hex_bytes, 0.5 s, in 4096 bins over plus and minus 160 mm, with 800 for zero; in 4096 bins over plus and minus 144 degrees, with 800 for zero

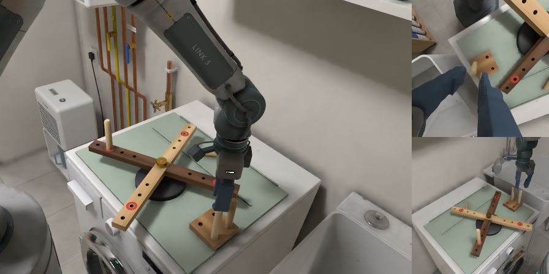R 91 552 524, -1 100 1, 2 -1 100, 30. Camera 716, 6 60 80, 99 -10 0

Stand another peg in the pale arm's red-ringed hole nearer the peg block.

7EF7CD8848007FE800AA4
